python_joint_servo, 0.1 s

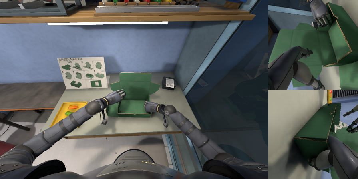R joints 7 32 -33 102 47 -39 -80, 501 -123 34, 67 -2 -74, -1 100 -4, 3, tips 16 35 124, 20 54 125, 3 54 125, -13 53 122, -28 62 109. L joints 15 45 -44 121 16 -39 -22, 509 128 155, 71 10 -70, -28 95 -15, 96, tips 15 12 123, 21 -106 124, 4 -106 125, -12 -107 122, -28 -104 103. Torso joints 797. Base. Head 0 50. Camera 127 0 704, 64 0 -77, 0 -100 0
right.servo_j([0.118, 0.552, -0.583, 1.773, 0.817, -0.681, -1.399])
right.gripper.move(0.003)
right.move_thumb(0.016, 0.035, 0.124)
right.move_index(0.020, 0.054, 0.125)
right.move_middle(0.003, 0.054, 0.125)
right.move_ring(-0.013, 0.053, 0.122)
right.move_little(-0.028, 0.062, 0.109)
left.servo_j([0.269, 0.777, -0.762, 2.107, 0.285, -0.677, -0.392])
left.gripper.move(0.096)
left.move_thumb(0.015, 0.012, 0.123)
left.move_index(0.021, -0.106, 0.124)
left.move_middle(0.004, -0.106, 0.125)
left.move_ring(-0.012, -0.107, 0.122)
left.move_little(-0.028, -0.104, 0.103)
torso.move(0.797)
base.move(0.000, 0.000, 0.000)
head.move(-0.001, 0.874)

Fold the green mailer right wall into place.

right.servo_j([0.119, 0.567, -0.595, 1.782, 0.832, -0.677, -1.422])
right.gripper.move(0.000)
right.move_thumb(0.019, 0.070, 0.106)
right.move_index(0.019, 0.035, 0.116)
right.move_middle(0.004, 0.045, 0.121)
right.move_ring(-0.012, 0.046, 0.119)
right.move_little(-0.028, 0.063, 0.109)
left.servo_j([0.372, 0.932, -0.838, 2.078, 0.615, -0.507, -0.458])
left.move_middle(0.004, -0.107, 0.125)
left.move_little(-0.028, -0.104, 0.102)
